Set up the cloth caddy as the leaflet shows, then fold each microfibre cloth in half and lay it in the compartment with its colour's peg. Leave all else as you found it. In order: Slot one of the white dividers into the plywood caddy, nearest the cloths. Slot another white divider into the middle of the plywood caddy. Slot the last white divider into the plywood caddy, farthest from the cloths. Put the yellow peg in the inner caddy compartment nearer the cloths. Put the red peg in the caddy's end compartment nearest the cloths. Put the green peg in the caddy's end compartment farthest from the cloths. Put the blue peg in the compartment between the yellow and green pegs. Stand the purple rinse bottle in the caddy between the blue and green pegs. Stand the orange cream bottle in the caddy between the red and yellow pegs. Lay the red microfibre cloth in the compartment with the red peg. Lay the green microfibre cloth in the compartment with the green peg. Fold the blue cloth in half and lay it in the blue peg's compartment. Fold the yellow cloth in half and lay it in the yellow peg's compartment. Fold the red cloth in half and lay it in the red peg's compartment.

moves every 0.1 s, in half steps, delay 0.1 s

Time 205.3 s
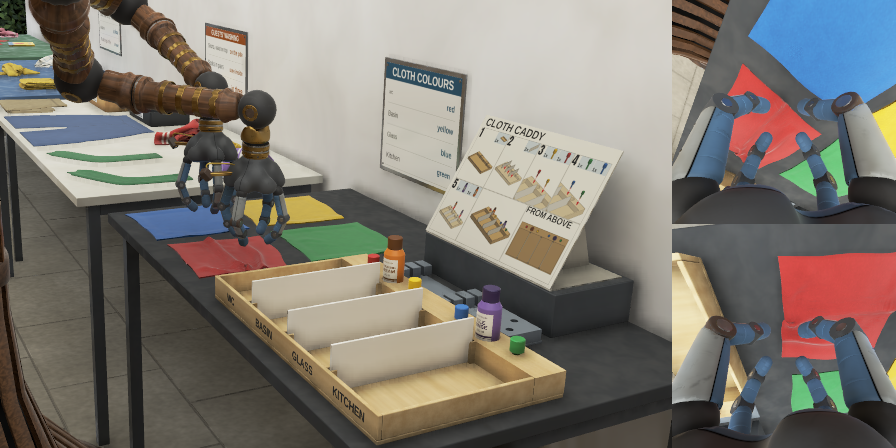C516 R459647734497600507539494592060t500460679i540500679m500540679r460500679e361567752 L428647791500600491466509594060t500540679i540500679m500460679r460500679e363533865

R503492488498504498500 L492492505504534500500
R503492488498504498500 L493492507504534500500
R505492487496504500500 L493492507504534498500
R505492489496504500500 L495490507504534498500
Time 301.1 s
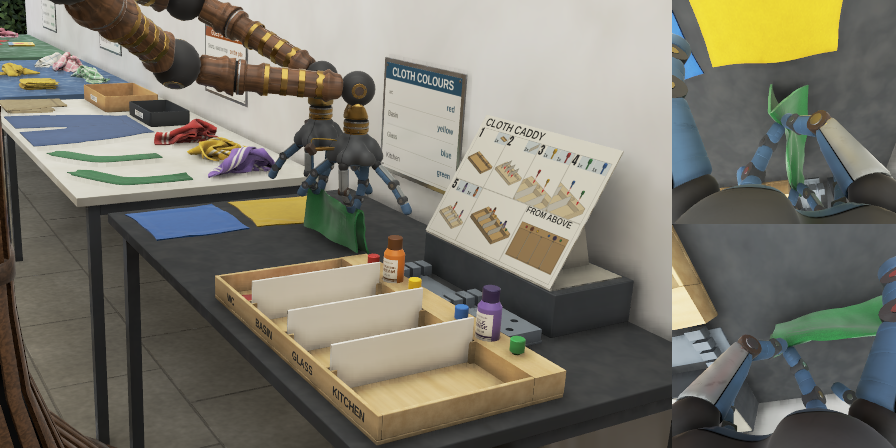C516 R516641775500600501546499589000t500493676i640500661m500512679r359500660e413558757 L494641818500600500546500589000t500508677i640500661m500488678r360500661e403527846

L498494496500498500500
L498496496
hold
hold
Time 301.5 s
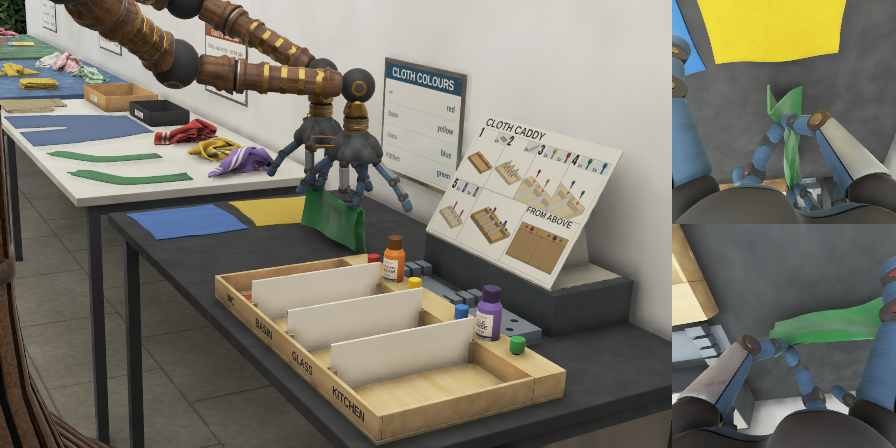C516 R516640775500600500543500590000t500493676i640500661m500512679r359500660e412558757 L494640818500600500543500590000t500508677i640500661m500488678r360500661e403526847

hold
hold
hold
hold
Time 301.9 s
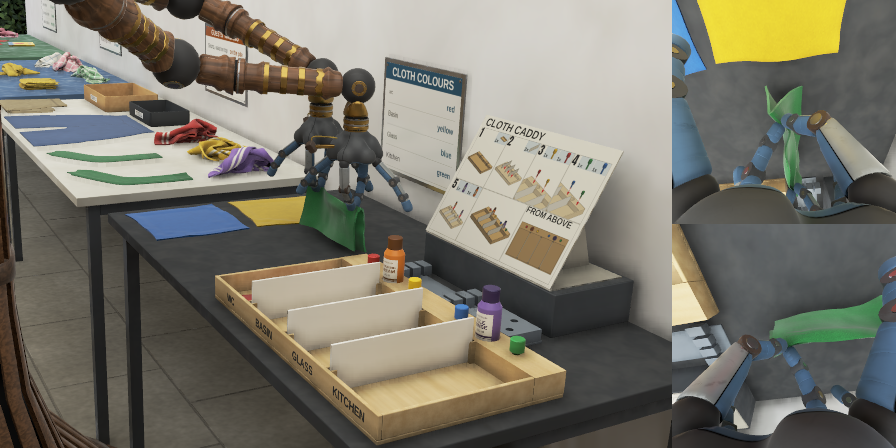C516 R516640775500600500543500590000t500493676i640500661m500512679r359500660e412558757 L494640817500600500543500590000t500508677i640500661m500488678r360500661e403526847

hold
hold
hold
hold
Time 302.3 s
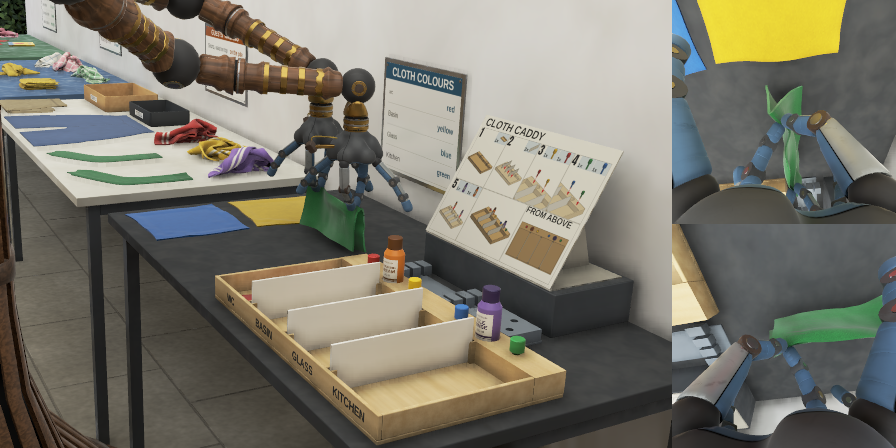C516 R516640775500600500543500590000t500493676i640500661m500512679r359500660e412558757 L494640817500600500543500590000t500508677i640500661m500488678r360500661e403526847

hold
hold
Rr501500500
Ri492500506r508500506
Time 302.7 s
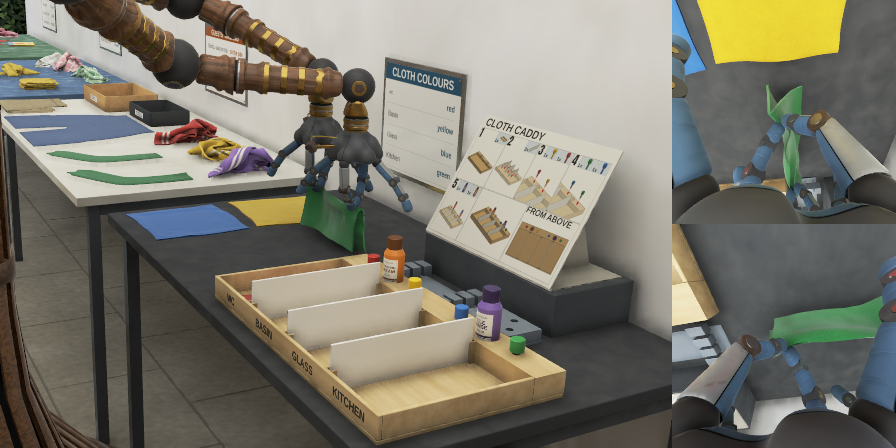C516 R516640775500600500543500590000t500493676i640500661m500512679r359500660e412558757 L494640817500600500543500590000t500508677i640500661m500488678r360500661e403526847

Ri488500508r512500508
Ri488500508r512500508
Ri488500507r512500507
Ri487500507r513500507
